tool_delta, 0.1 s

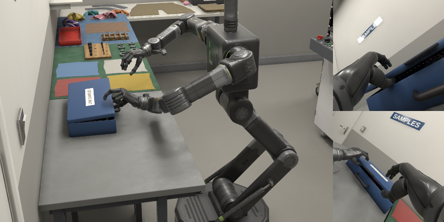R -202 796 2112, -46 74 -49, -51 -67 -54, 44, tips 15 17 125, 24 76 125, 6 76 125, -10 40 66, -21 39 59. L -275 852 1846, -92 34 -18, 33 94 6, 37, tips 15 -21 125, 24 -73 126, 6 -73 125, -10 -40 66, -21 -39 60. Base. Camera 1808, 0 44 90, 100 1 0

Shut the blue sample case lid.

R500500500500500500499t500500500i500500500r500500500l500500500 L500502494500500500499t501500500m500500501r500500500l500500500 B500500500
